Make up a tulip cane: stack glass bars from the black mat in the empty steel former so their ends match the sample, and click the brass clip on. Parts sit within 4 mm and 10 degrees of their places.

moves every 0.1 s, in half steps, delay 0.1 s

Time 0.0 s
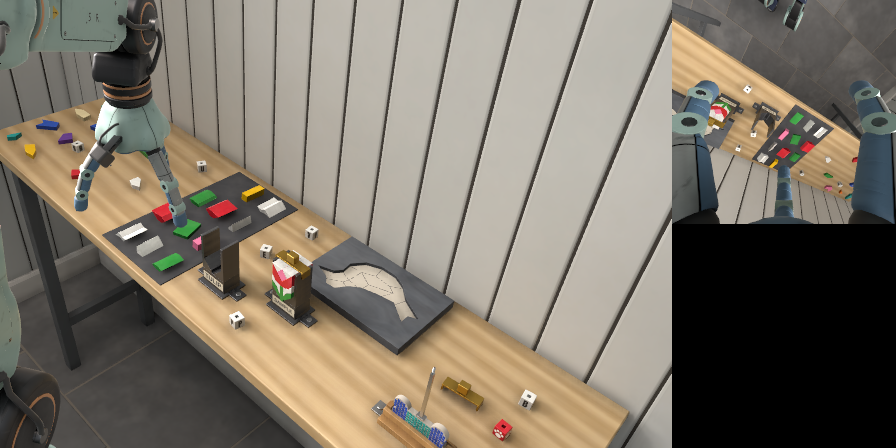C538 R436635430500600500421500562142t500418647i571541647m429541647e424550346

hold
B501502500
B503507498
B506513497
B509519495
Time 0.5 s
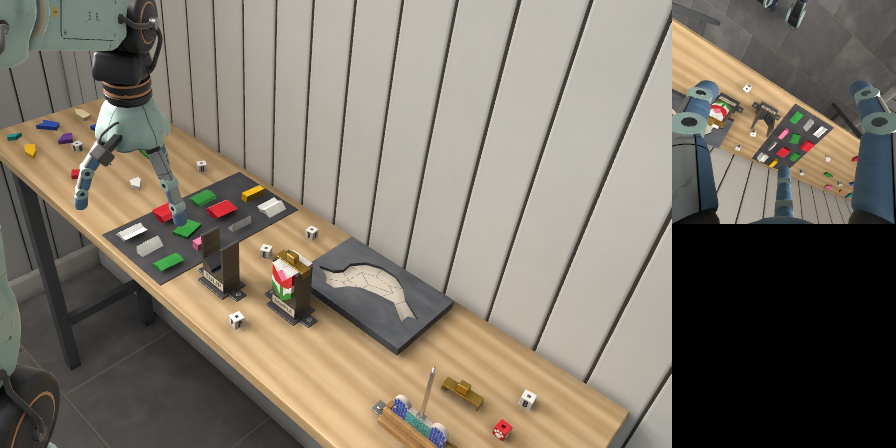C538 R435635432500600500422500562142t500418647i571541647m429541647e423550349

B512525494
B515529493
B516532493
B517534492
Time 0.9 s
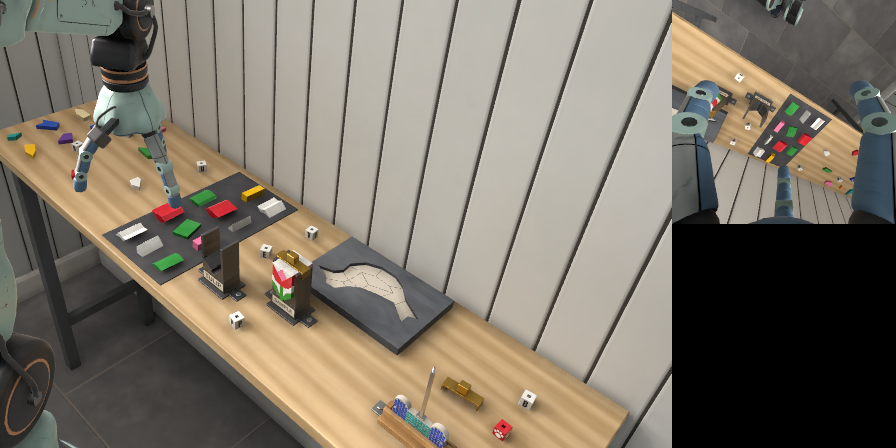C538 R431635444500600500423500564142t500418647i571541647m429541647e417550361

B517535491
B516534491
B515532492
B514528494
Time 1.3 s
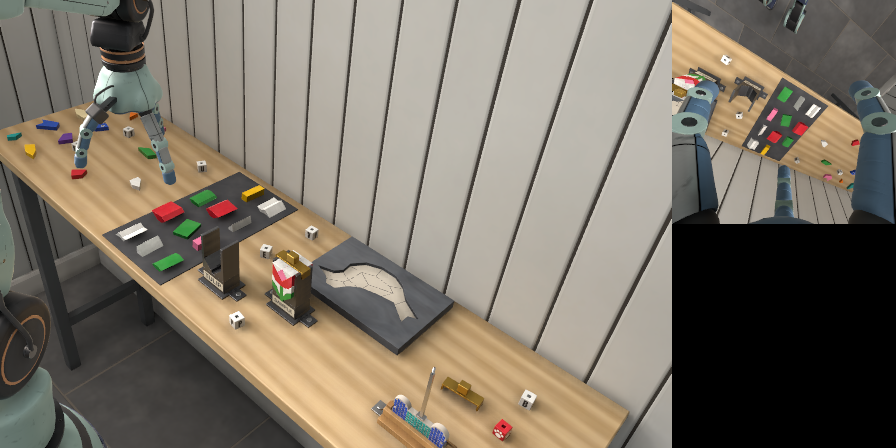C538 R426635458500600500424500565142t500418647i571541647m429541647e412550372

B512524495
B509518495
B506512496
B503506499
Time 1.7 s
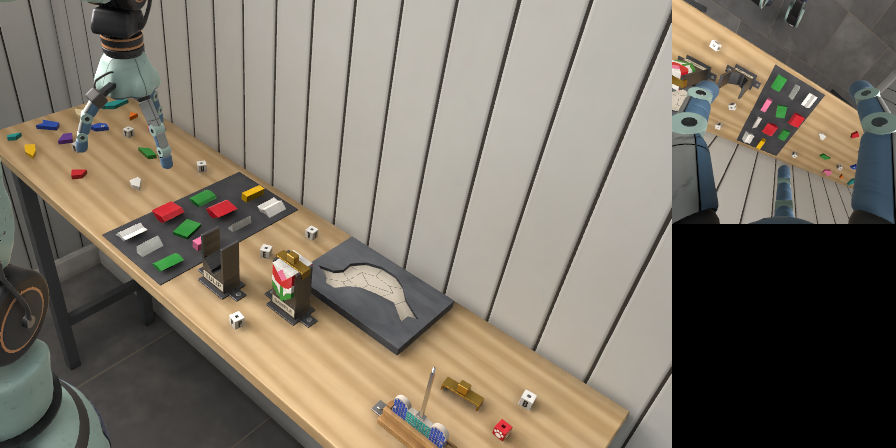C538 R424635468500600500426500567142t500418647i571541647m429541647e407550385

hold
hold
hold
hold
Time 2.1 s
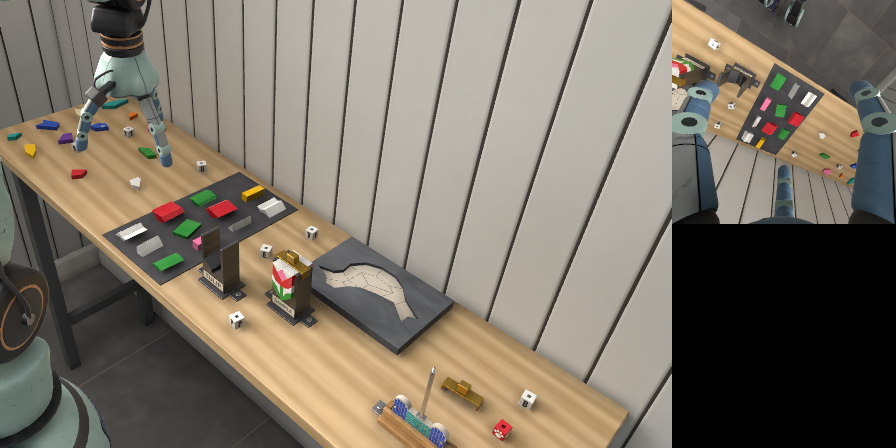C538 R424635468500600500425500567142t500418647i571541647m429541647e407550385

hold
hold
hold
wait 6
R500500503499504504500t500502500i498499500m502499500
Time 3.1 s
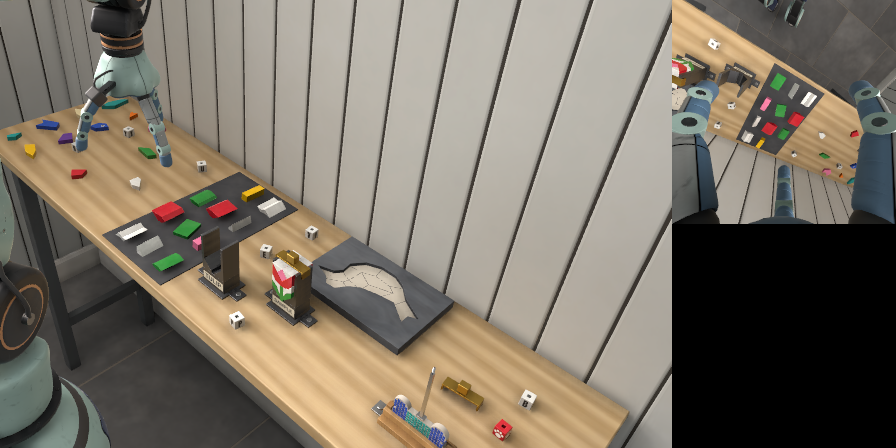C538 R423635468500600500425500567142t500418647i571541647m429541647e407550385

R501500508500510510500t500512500i490494500m510494500
R504514518501516516500i490494500m510494500
R507530527502520518500t500510499i491495499m509495499
R510546537502522521500t500507499i491495499m509495499
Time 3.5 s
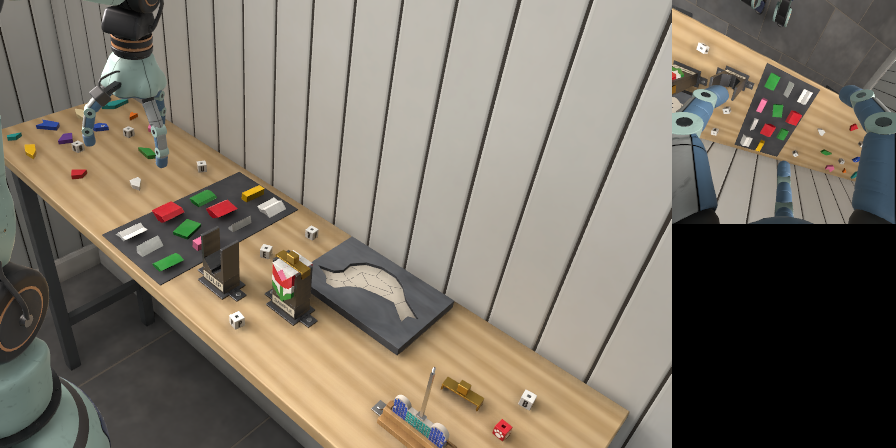C538 R424637470491600500432494573125t500429647i561535647m439535647e407550388

R510558541501524523500t500506500i490495500m510495500
R510568544501524523500t500506500i489494500m511494500
R512574545501524523500t500506500i489494500m511494500
R513578547502526524500t500507500i490494500m510494500
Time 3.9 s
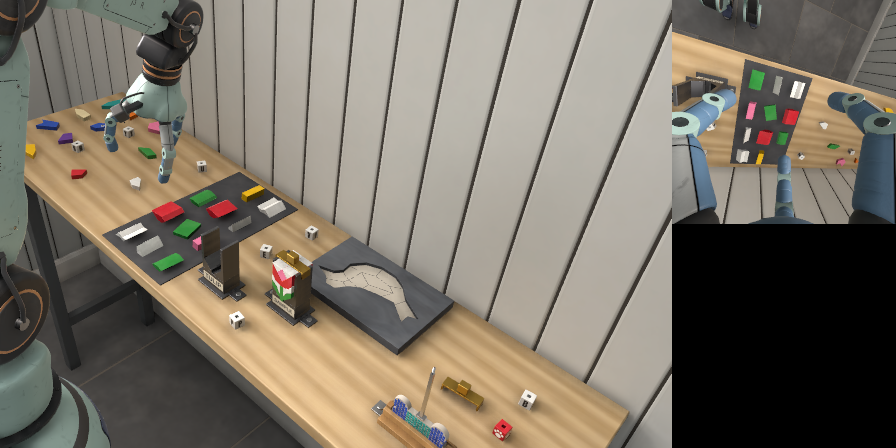C538 R426650480475597504448483583103t500437646i550529647m450529647e412553401

R514580549502526524500t500508500i490494500m510494500
R513580547501524523500t500508500i491494497m509494497
R513580544502524521500t500509500i496497500m504497500
R513582544504526522500t500509500i496498497m504498497
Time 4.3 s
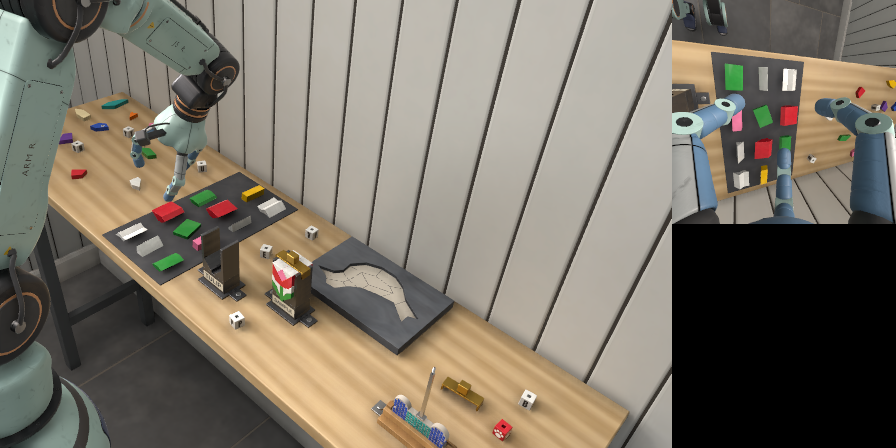C538 R428670491458590512470474592077t500448646i538521645m462521645e423563420

R512576541502524524500t500510498
R510568534502522521500t500504500i492496497m508496497
R508558526502520518500t500516497i479488492m521488492
R505540516501516516500t500503498i501500500m499500500
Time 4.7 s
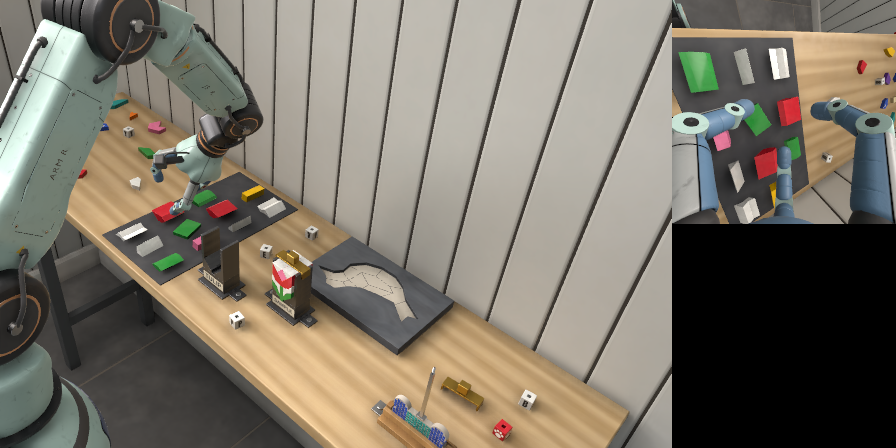C538 R431684499446582520490470595057t500458646i529517642m471517642e432573431

R504524508502512511500
R502510504
hold
R500500500
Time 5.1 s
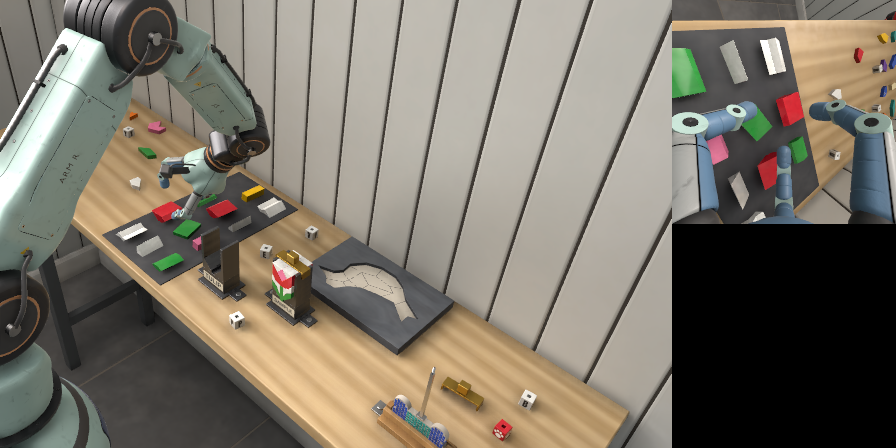C538 R431688501443579524497469595064t500459643i534520643m466520643e435576433

R500500500500502500500
hold
hold
R500518500
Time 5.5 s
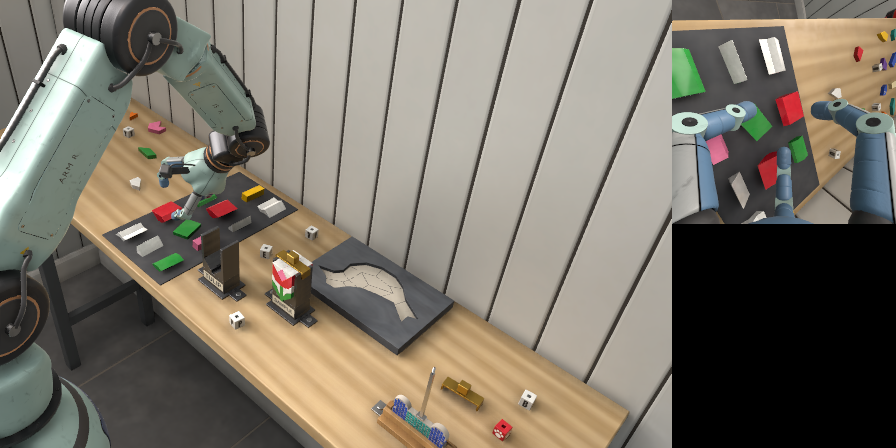C538 R431688501444579525498469595066t500459643i535520643m465520643e435576433

R502538501
R502546501
R502542501
R500536500
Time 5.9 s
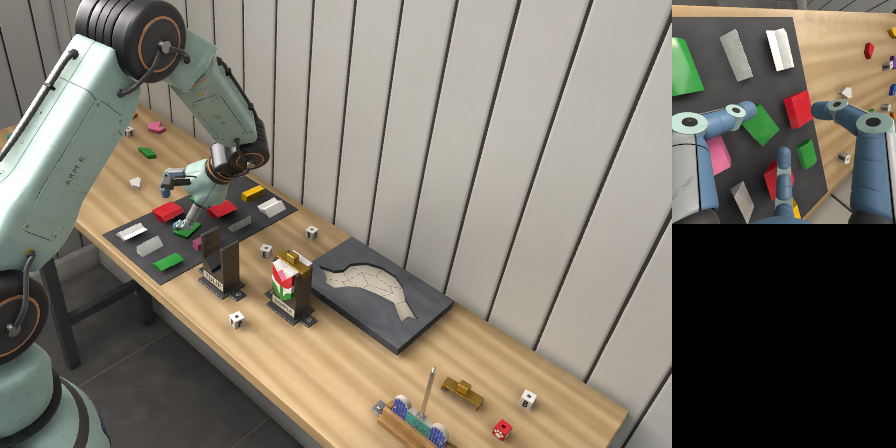C538 R431696501443579525498469595066t500459643i535520643m465520643e437581437

R500530500
R500522500
R500514500
hold
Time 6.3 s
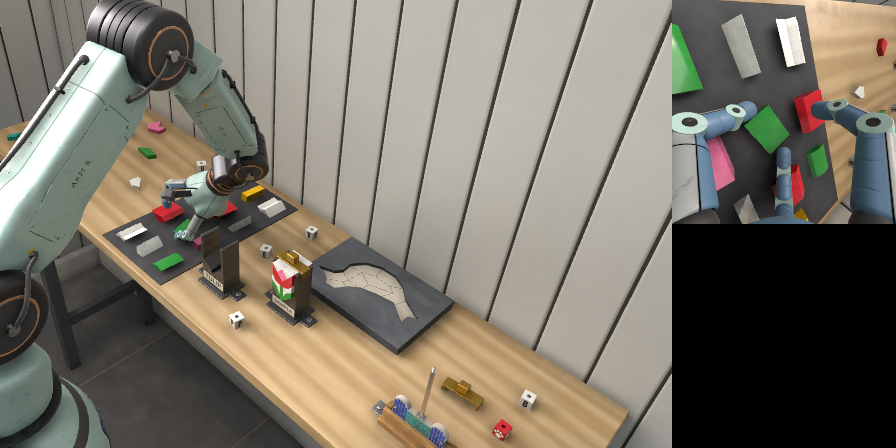C538 R431701501443579525498469595066t500459643i535520643m465520643e438583439

R501502498
hold
R500502500
Rt500502498i496498494m504498494
R499504502t500504494
Ri496498494m504498494
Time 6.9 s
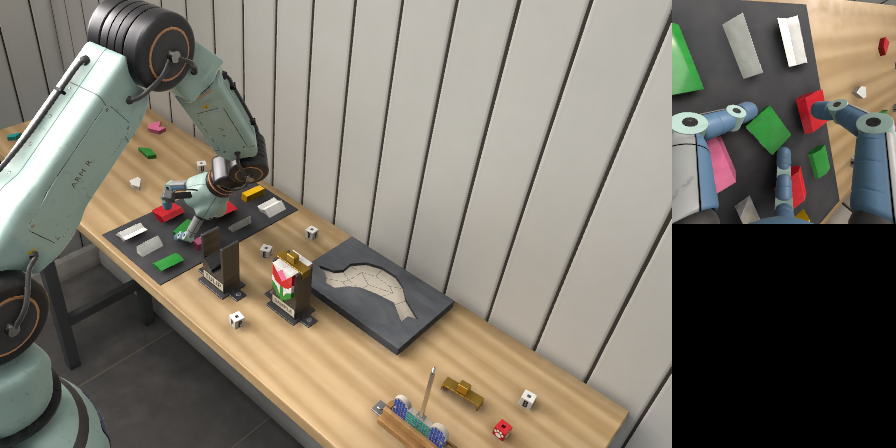C538 R431702501444579525498469595061t500461642i533519640m467519640e438584439

R497502500t500504495i498499496m502499496
R497502500t500502497
Rt500502500i499499500m501499500
Rt500508500i487493495m513493495
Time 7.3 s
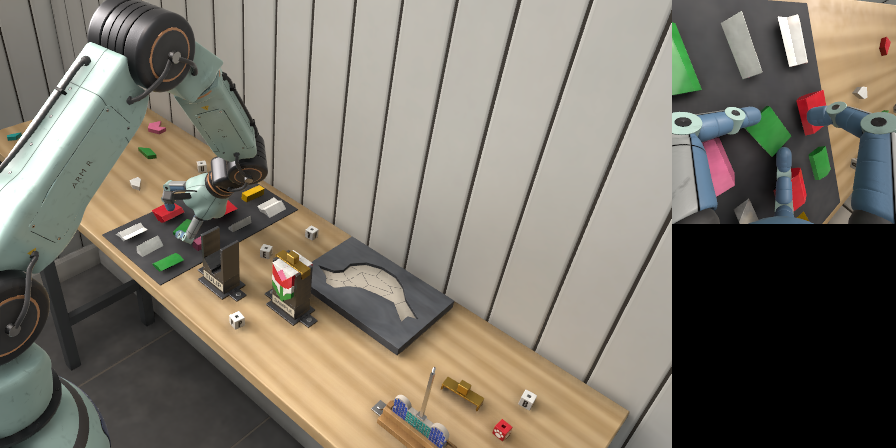C538 R431702501444579525498469595053t500465636i530517635m470517635e438584439

R500502500t500515496i480489489m520488489
Rt500514496i483490490
R499502502t500511494i493496494m513486490
Rt500509493i503502501m504486494
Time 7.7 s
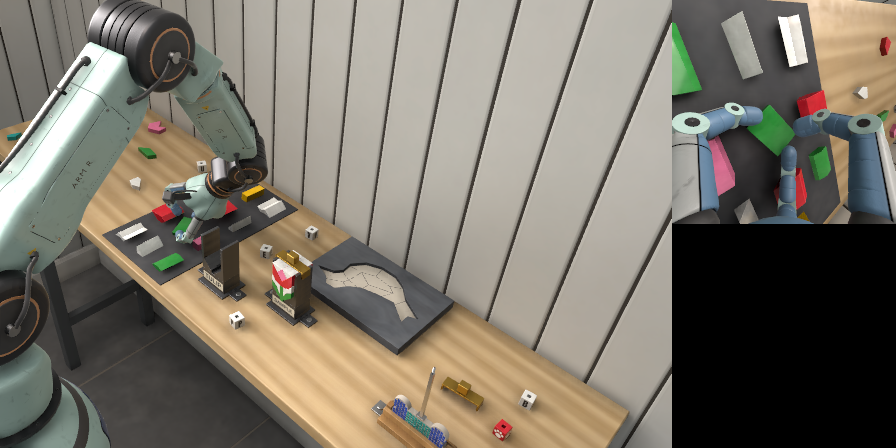C538 R431702501444579525498469595038t500467638i514508627m477521634e438584439

Rt500507494i508504504m499487497
Rt500506496i508505505m497489499
R500498500t500505498i507504504m499491499
R500486500500500497500t500504498i505503502m501493498
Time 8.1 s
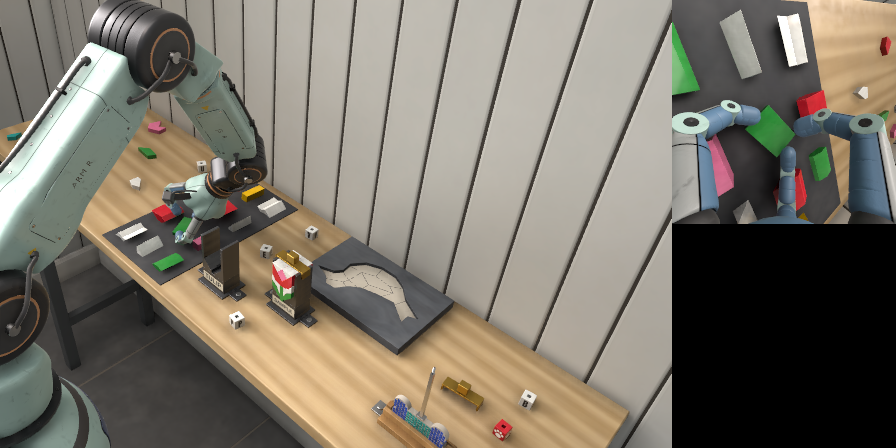C538 R431703501444579525498469595045t500464636i519511630m473519634e438584439

R501472498497502493500i504502501m502495498
R505462489492504487500t500504499
R511456478486508478500t500503499i502501501m503496498
R517452466483510473500
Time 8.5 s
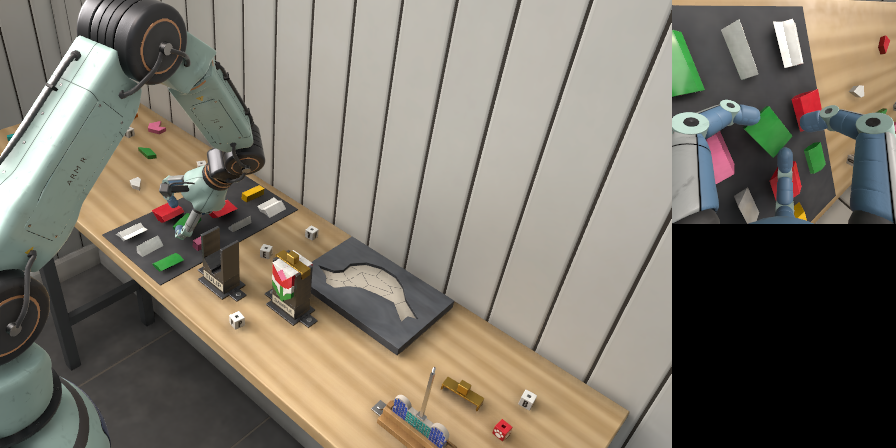C538 R432696500450584522498473596049t500464636i524514631m471518634e433576434

R523450458482510470500
R528450454481512469500i501501500
R531450451479512470500
R532452449479510470500m502497499
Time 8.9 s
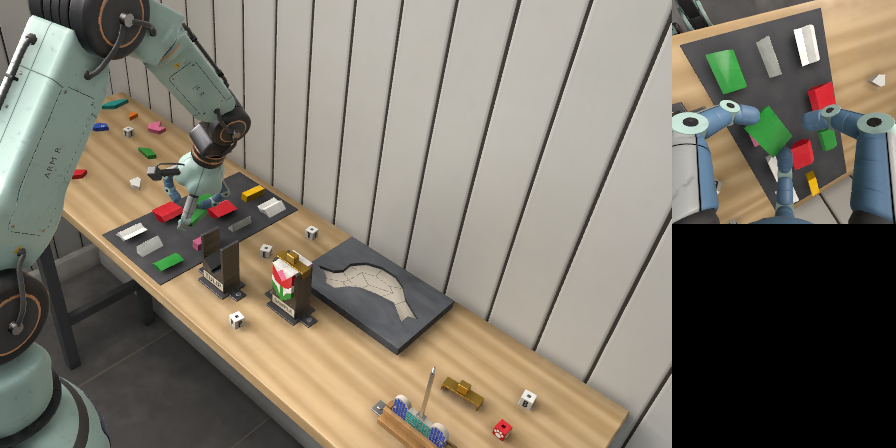C538 R437687491469594515502485599049t500464636i525514632m472518634e427568426

R533454447479510470500
R533460447479510470500
R532464449481512469500
R531472451481512469500
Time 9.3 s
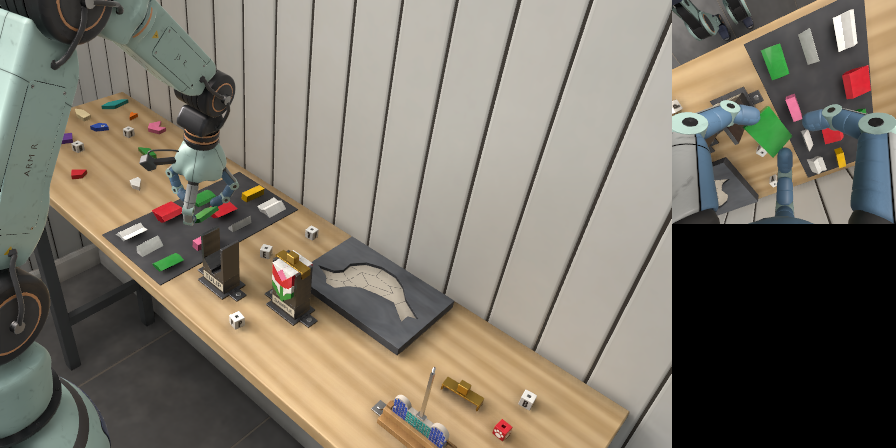C538 R445678479491600502508499600050t500464636i525515632m471518634e421560416

R530478452479510470500
R526492460480510473500
R521504468482510474500
R513514482485508479500
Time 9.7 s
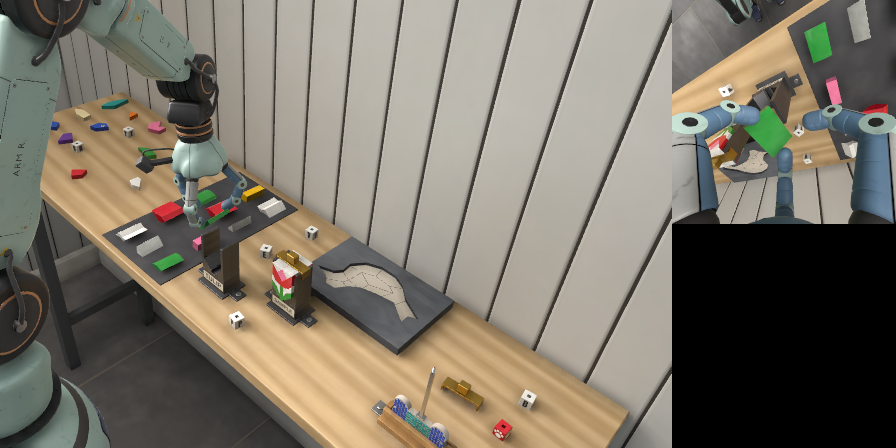C538 R452673468514598486519511598050t500464636i525515632m471518634e417558413

R506518492491504486500
R501514498494502491500
hold
hold
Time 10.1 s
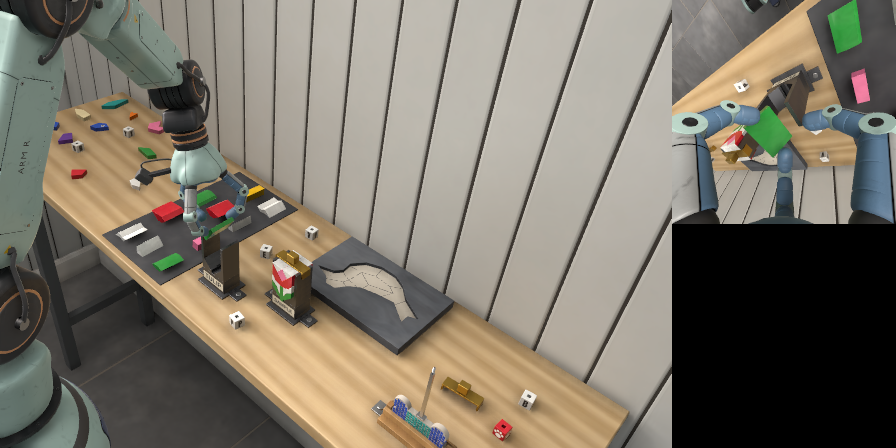C538 R454676466523595480523515596050t500464636i525515632m472518634e417559416

hold
R502532497504504505500
R505564496507508507500
R508576496505508504500
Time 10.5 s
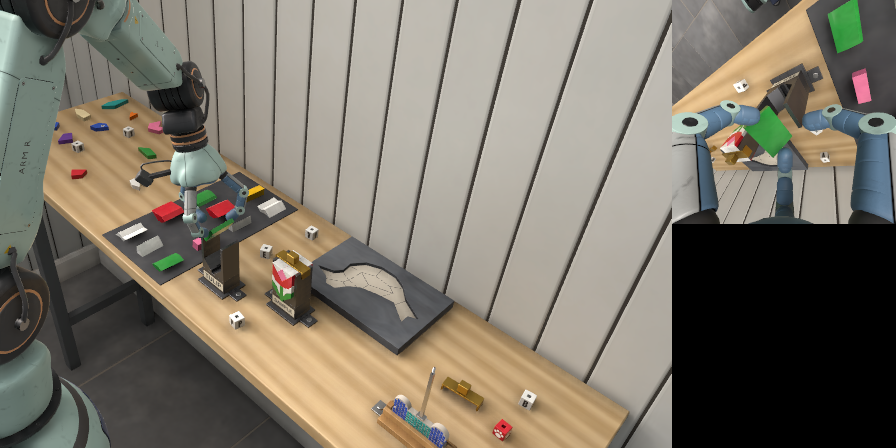C538 R454681466521596481525514596050t500464636i525515632m472518634e419561419

R508568496
R505546496502500501500
R504528495502500504500
R504514495505500506500
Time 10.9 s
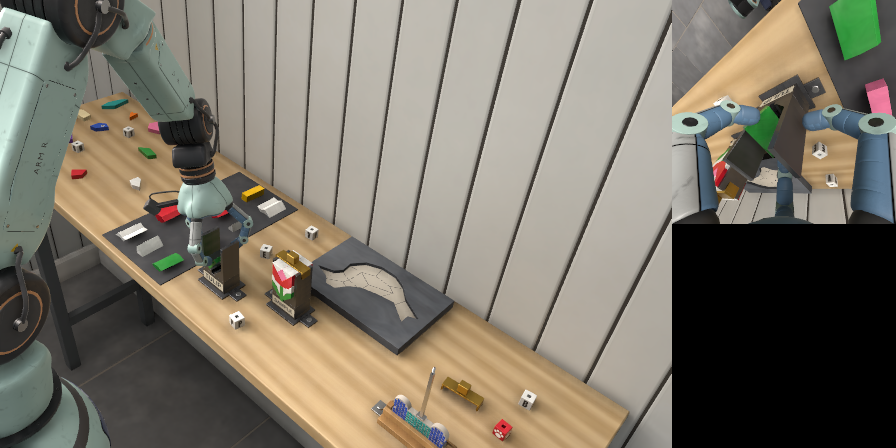C538 R455693465519596482527513595050t500464636i525515632m472518634e423565425

R504506498506500505500
R503500500505500504500
hold
hold
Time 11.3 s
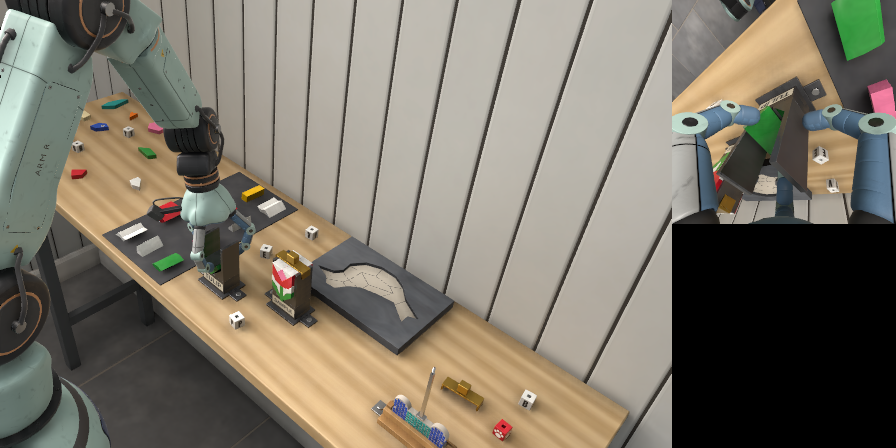C538 R456695465516598485527510596050t500464636i525515632m472518634e424565424

Rt500502499i501500501
Rt500497503i506503506m497500504
Rt500484509i520511514m483508512
Rt500465512i531518515m472515514
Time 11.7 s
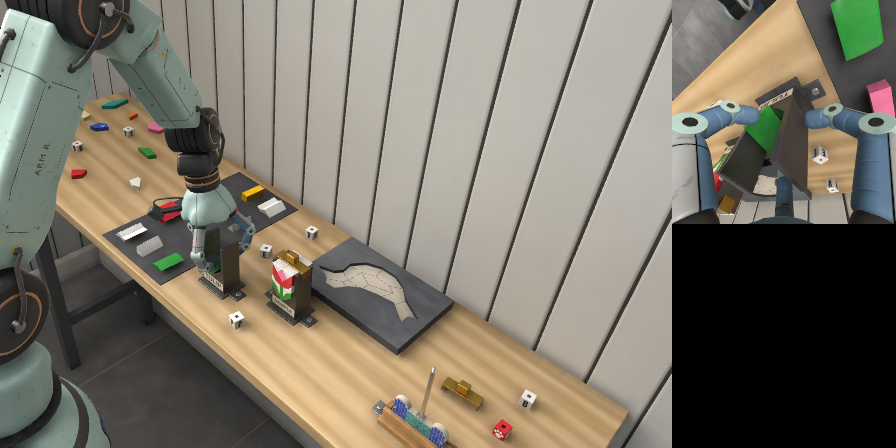C538 R456695465516598485527510596061t500460640i532518639m467519639e424565424

Rt500463508i535520509m466519509
hold
Rt500486499
Rt500492498i508505498m492505498
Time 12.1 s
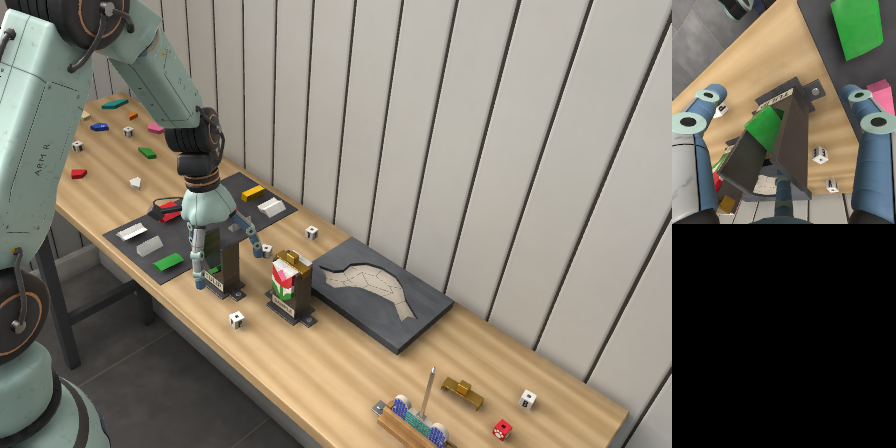C538 R456695465516598485527510596136t500423648i566538648m434538648e424565424

Rt500496499
Rt500498499
hold
Rt500504500i496498500m504498500
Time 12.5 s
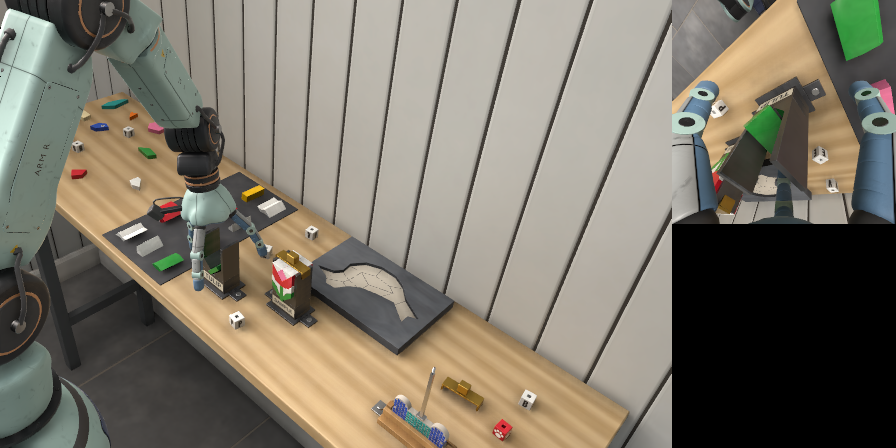C538 R456695465516598485527510596142t500418647i570541647m429541647e424565424

R500498497505498506500t500513500i490494500m511494500
R501496496511498513500i490494500
R504494495516498519500t500510500i491494500m509494500
R506492495519498521500t500506500i491494500m510494500
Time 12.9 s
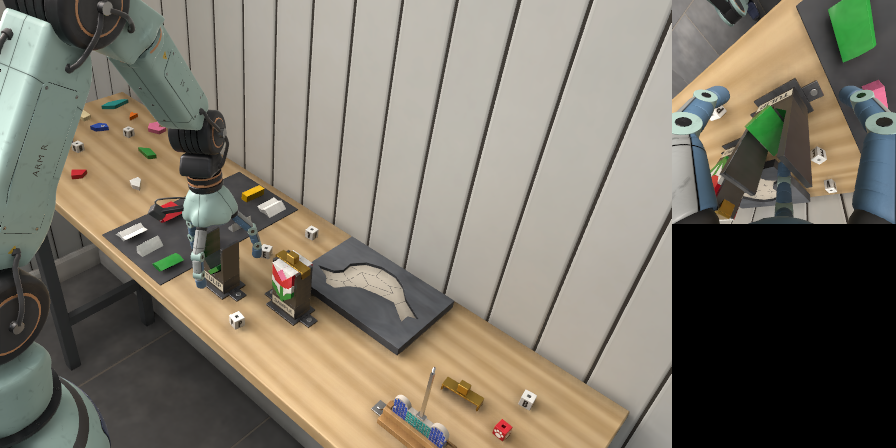C538 R456694464507599492524506597121t500431647i560534647m441534647e425564420

R506492495521498522500t500505500i490494500m510494500
R505492494521498522500t500505500i490495500m510495500
R505492494521498522500t500506500i490495500m510495500
R506492495521498522500t500507500i490495500m510494500
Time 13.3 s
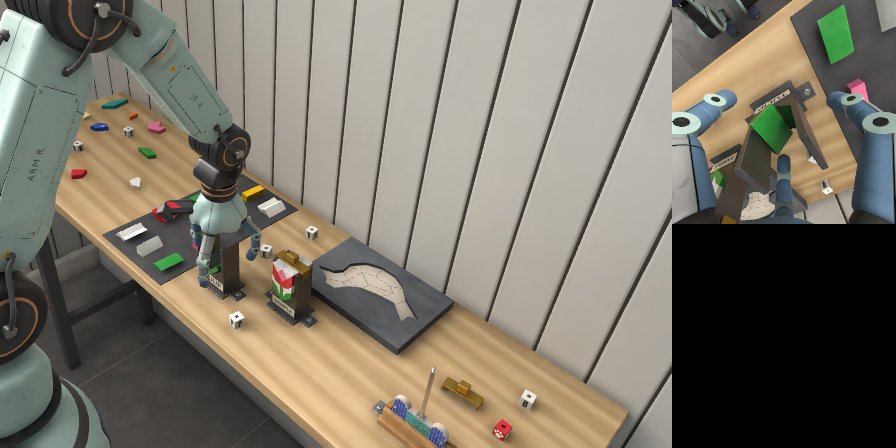C538 R456692464493600506523495597102t500437647i550529647m451528647e427562416

R505492496519496521500t500508500i491494500m509495500
R504494498515496516500t500509500i496498500m504497500
R503496500509498511500t500509500i496498500m503498500
R500500500t500509500
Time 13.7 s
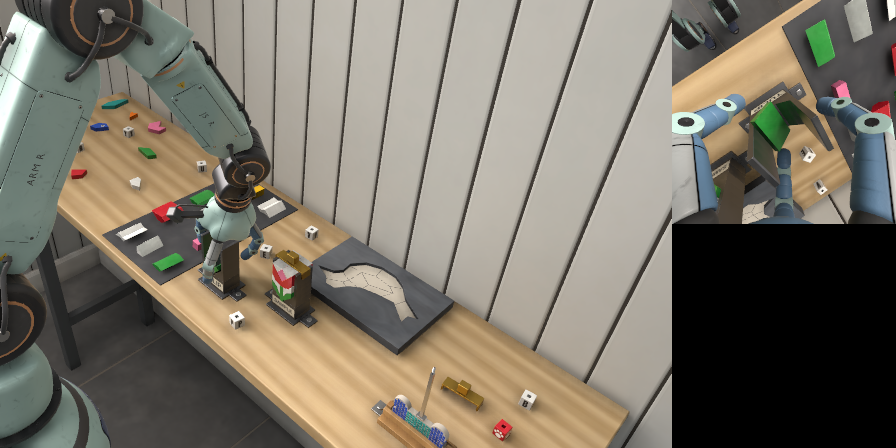C538 R457691463478596520522485596081t500449647i541524647m460523647e431562413

R500500500500500500500t500501500i494496499m506496499
Rt500513498i479487495m521488495
Rt500508500i501500500m506497500
Rt500513500m504498501
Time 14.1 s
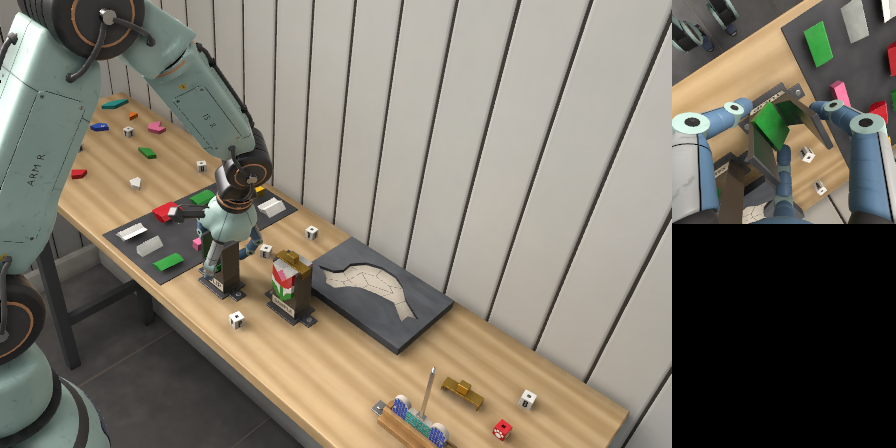C538 R457690463478596520523485596056t500459646i530517645m472516645e431562413

Rt500511501i515509502m498501503
Rt500515499i508505500m499500502
Rt500515499i502501500m501497502
Rt500514497i497498499m503494500
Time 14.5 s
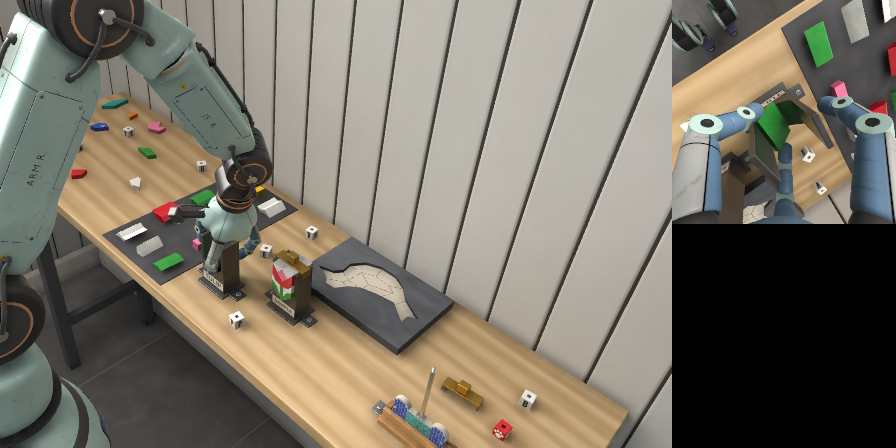C538 R457690463478596520522485596063t500469647i542524647m467521648e431562412

Rt500509497m507489498
R499504502t500504496m511484494
Rt500499496m511483494
hold
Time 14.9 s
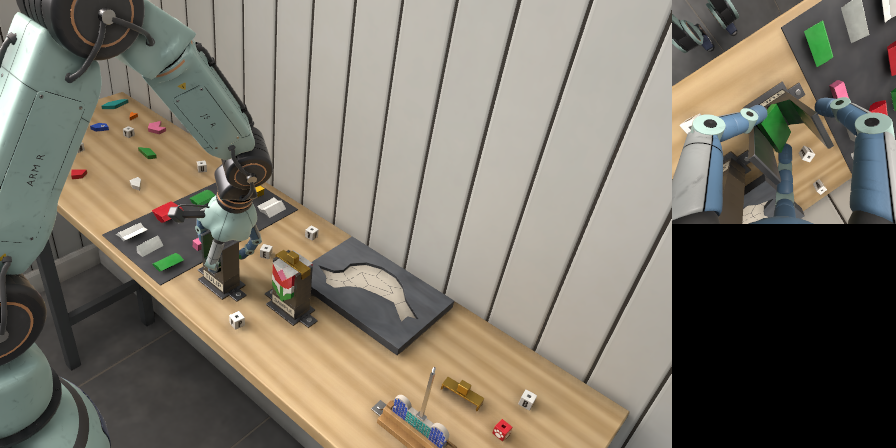C538 R457690463478596520522485596061t500469646i539523646m467520648e431562412

hold
hold
hold
R500498500498500496500
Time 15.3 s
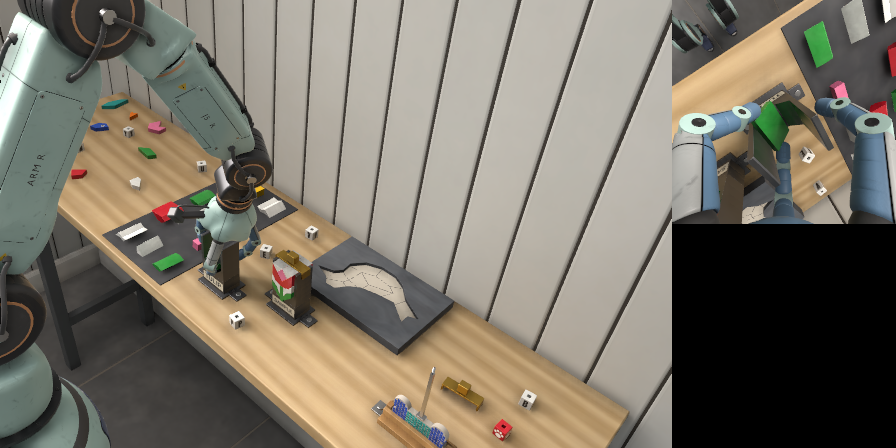C538 R457691463478596520522485596062t500463645i539523646m470516646e431562413

R500496500494498491500
R498496503491498486500
R496496505487500483500
hold
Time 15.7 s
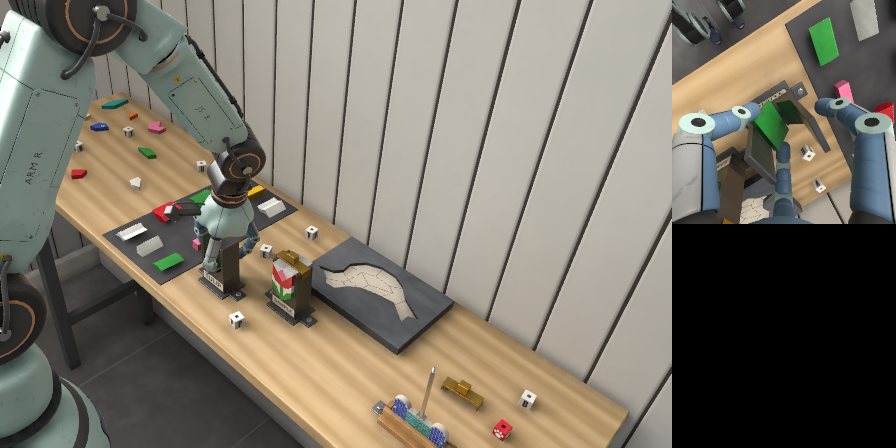C538 R457690464485598514520489597062t500463645i539523646m470516646e429562413

R499500502497500498500
R500500500
hold
R497500500500500497500
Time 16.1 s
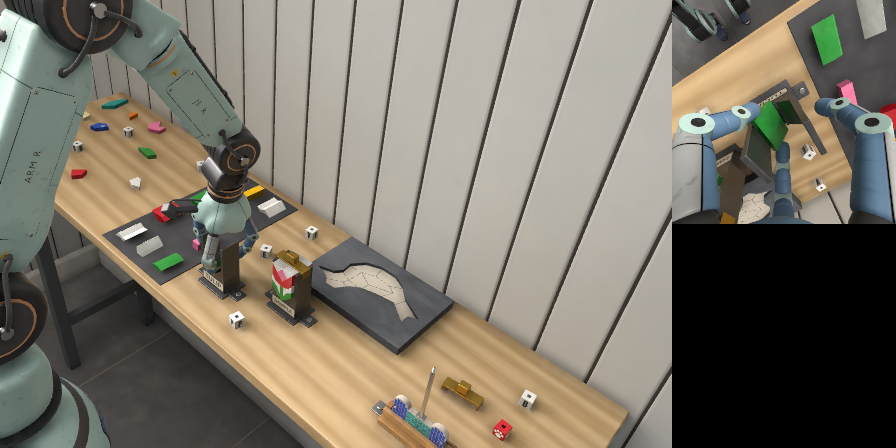C538 R456690464488599511520491598062t500463645i539523646m470516646e428561413

R495502504497496488500
R491502506492492480500
R488502506485494477500
R491504506480498476500
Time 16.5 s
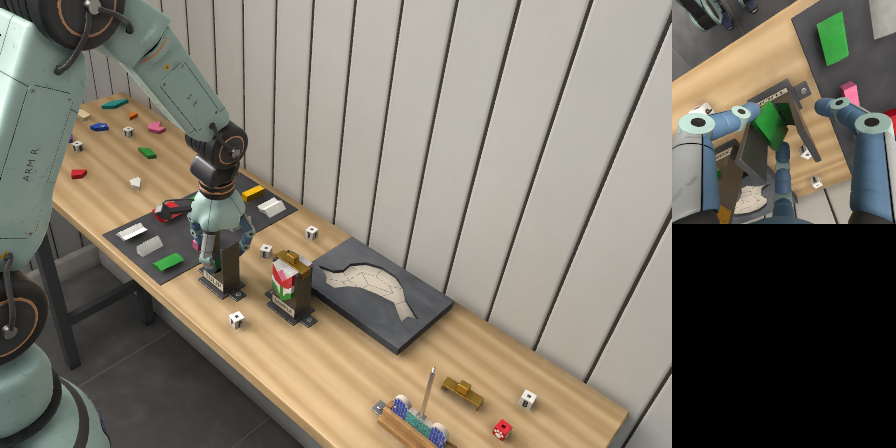C538 R455690464498600507516494598062t500463645i539523646m470516646e426561414

R495504506479500475500
R496506505477500474500
R498506503479500475500
R498504503481500479500
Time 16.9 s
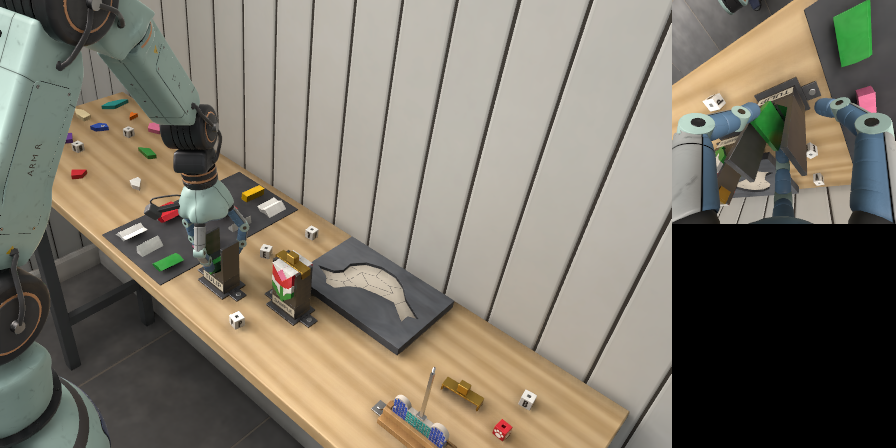C538 R455692465517598490516507598062t500463645i539523646m470516646e422562419

R497504500482500480500
R498506503482500480500
R498508503482500480500
R498508503486500482500
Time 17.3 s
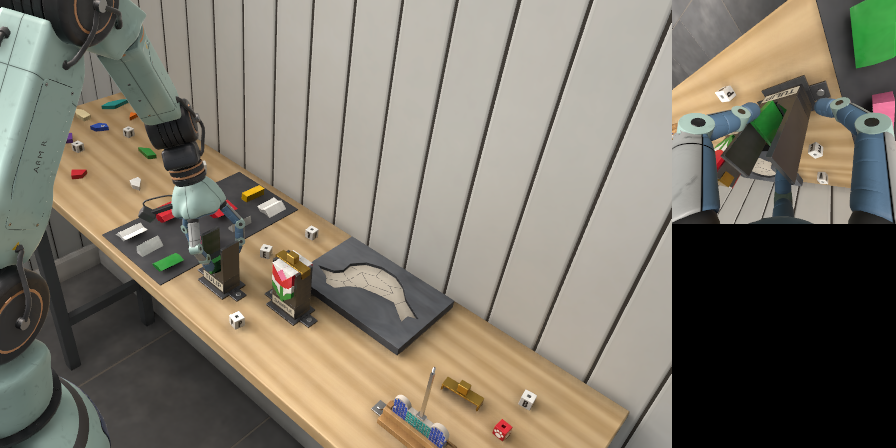C538 R455692465531592477518518597062t500463645i539523646m470516646e420565426

R495506504491500489500
R496506502495500494500
R496506502497500498500
R498506503
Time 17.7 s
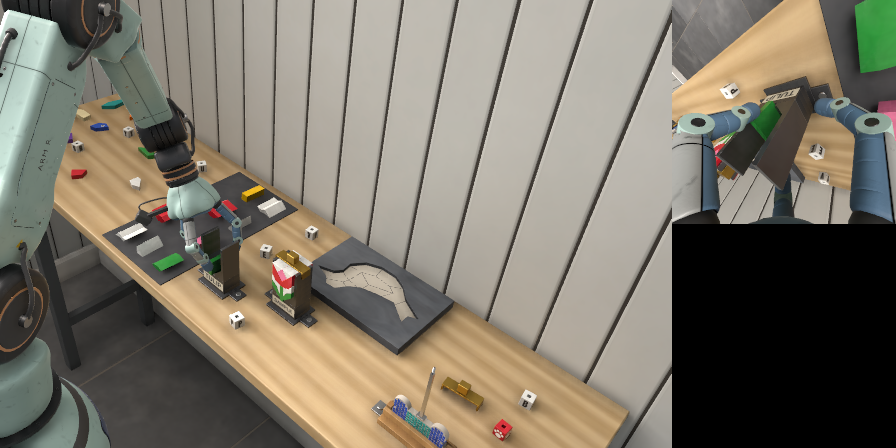C538 R454694466538588471520523595062t500463645i539523646m470516646e419569432

R498504503
hold
hold
hold
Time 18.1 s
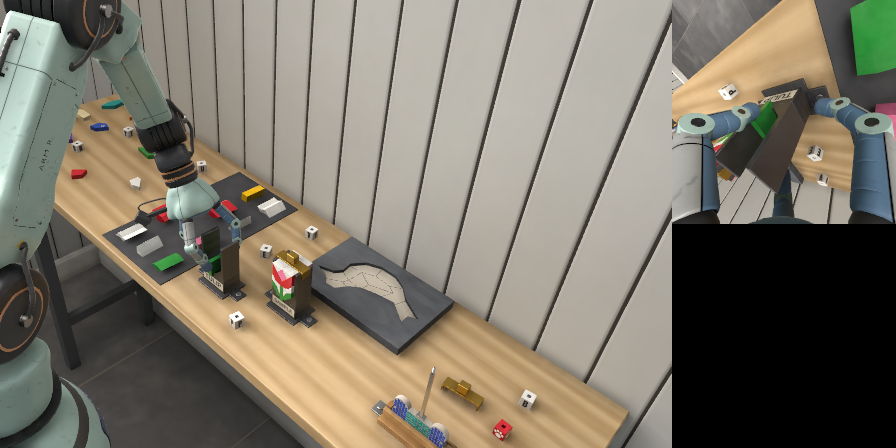C538 R454694466538588471520523595062t500463645i539523646m470516646e419570433

Rt500502501m504495499
Rt500501500m501500500
R500498500t500498500i502501500m498501500
Rt500496499i504502500m496502500
R501496498i501501500
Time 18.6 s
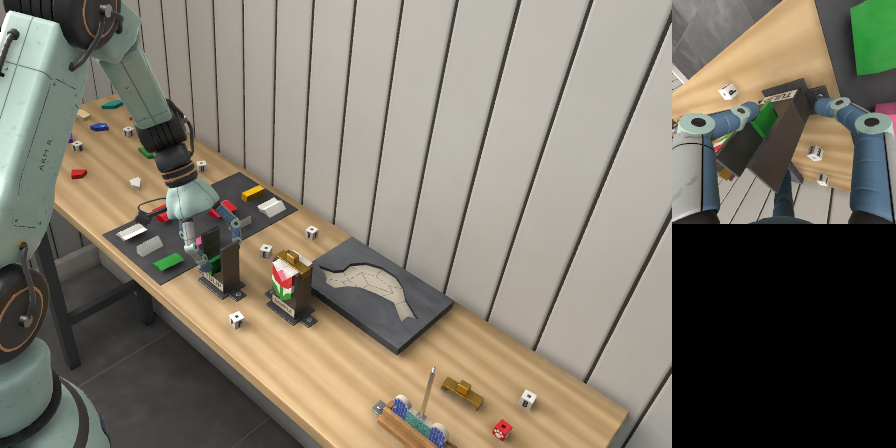C538 R454694466538588471520523595065t500461646i540523646m468517647e419569433

R500488500t500498500i498499500
R499468502501504498500t500498501m494504500
R499448509505510496500t500498501m495504500
R494430525507520493500t500498501
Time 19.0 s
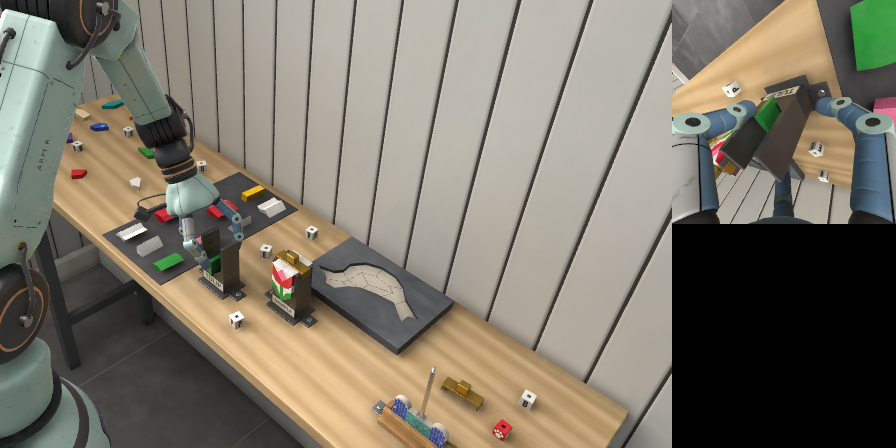C538 R454691466538588471521523595069t500458645i540523646m465518647e418568430

R490420545510528490500
R486432564513532489500
R482450576513532489500m500501500
R480468586513534489500
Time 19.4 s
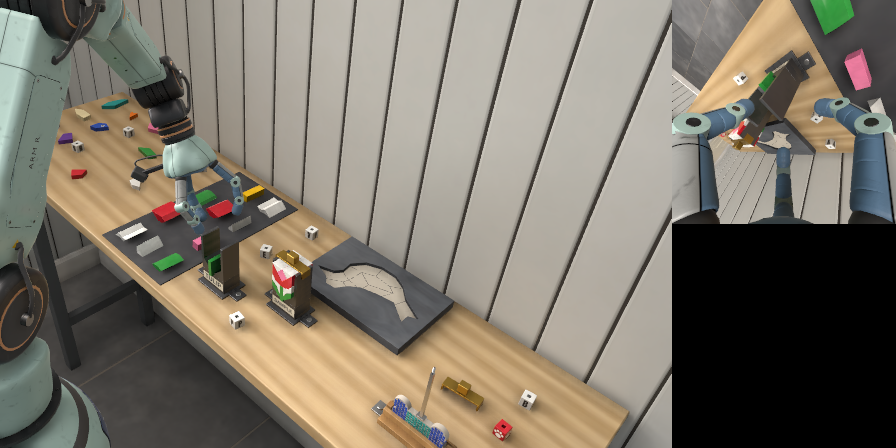C538 R452675475538588471540513591073t500456646i539522646m461522647e415565427

R479482591514534488500
R478496592514534488500
R478506592514532488500
R479518591514532488500
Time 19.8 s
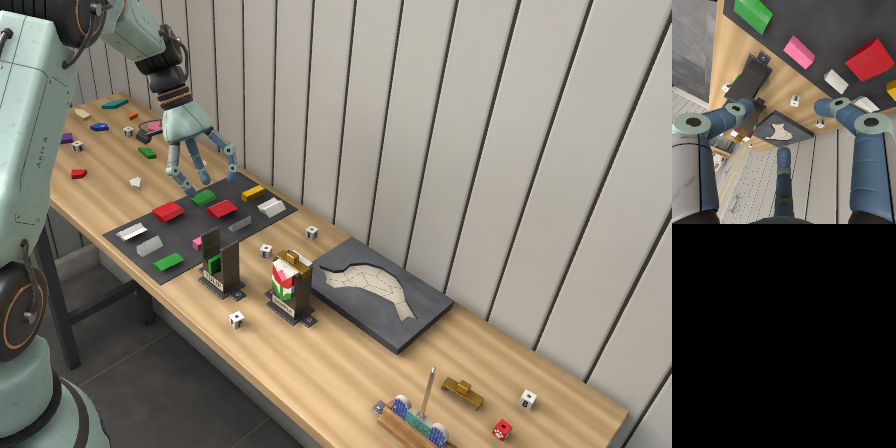C538 R447670494538587469562501578073t500456646i539522646m461522647e413572438

R477528590514534488500
R478538585514534488500
R479548581514532488500
R482558566514530488500
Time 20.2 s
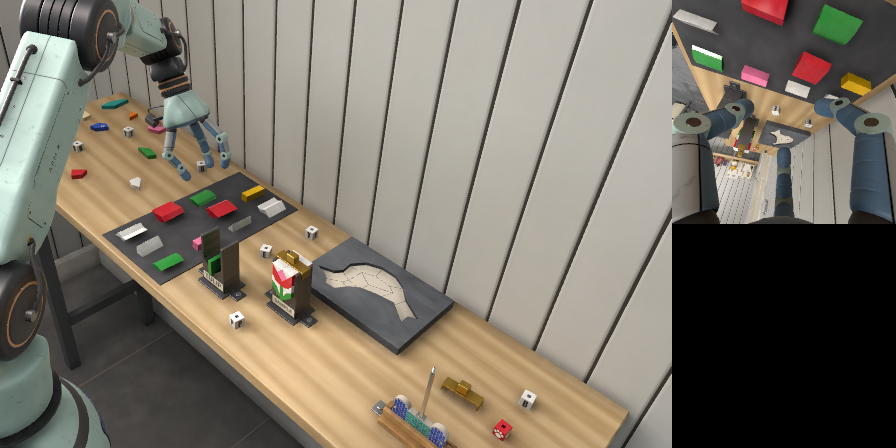C538 R442676513538587467580488559073t500456646i539522646m462522647e411588453

R485564551513528489500
R491558533510520493500
R497544515508512496500
R499524504504506498500
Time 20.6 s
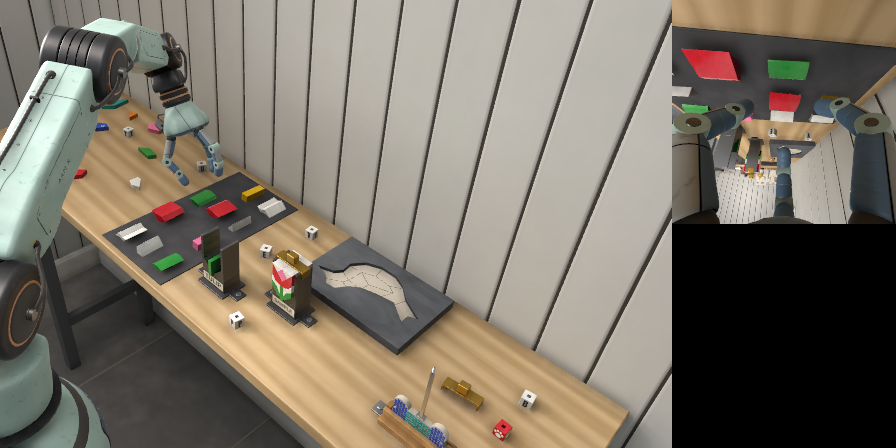C538 R439690525538586467589476540073t500456646i539522646m462522647e409606464

R500508500
hold
hold
R500518500
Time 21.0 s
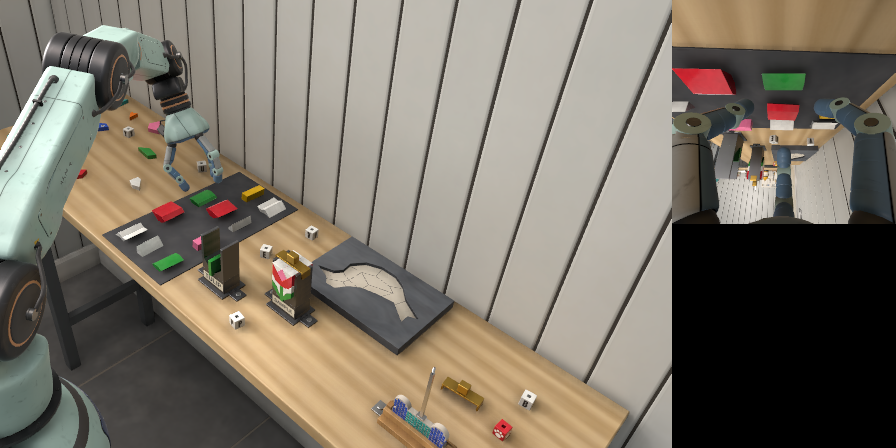C538 R439692525538586467589475538073t500456646i539522646m462522647e409607464

R500538500
R500542500
R500534500501502498500
R501524498
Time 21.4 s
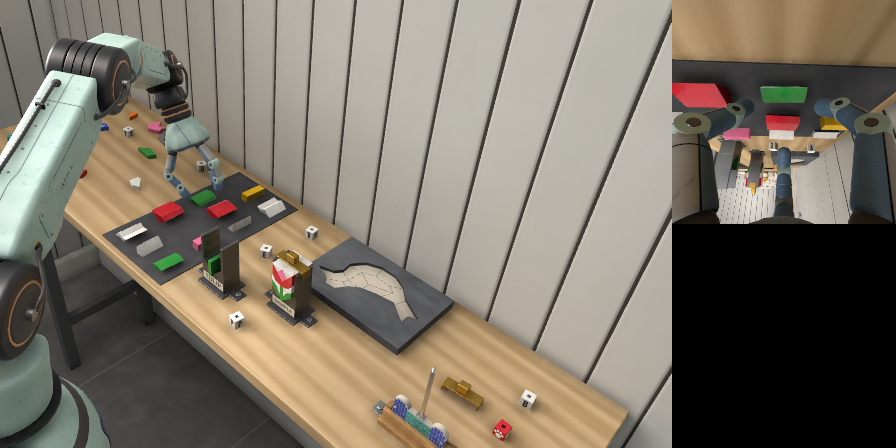C538 R439698525538586467589476538073t500456646i539522646m462522647e409610466

R501516498
R500508500
hold
Rt500499500
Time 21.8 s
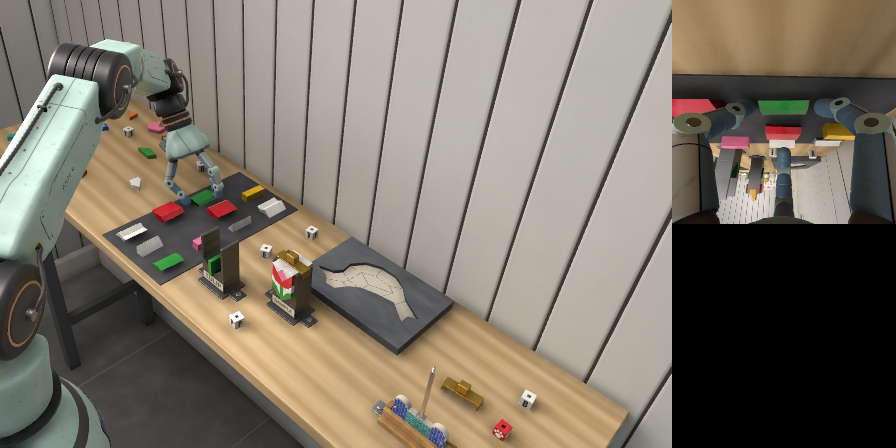C538 R439701525538586467589475537073t500456646i539523646m462522647e409612466

hold
Rt500509500i491495500
Rt500513500i487492500
hold
Rt500507500
Ri496495500
